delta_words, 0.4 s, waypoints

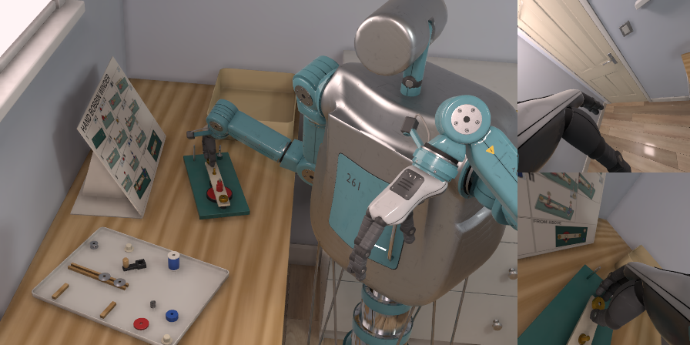R -83 1133 1780, 0 100 0, -19 0 98, 25, tips 14 25 124, 24 66 125, 6 65 124. L 216 684 839, 0 100 0, 76 0 65, 96, tips 15 12 123, 21 -106 124, 4 -106 125. Base. Camera 1188, 3 55 83, 100 -5 0

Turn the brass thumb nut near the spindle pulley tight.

R right 1 down 1 ccw 56 open 4t501499500i500503500m501504501 L left 1
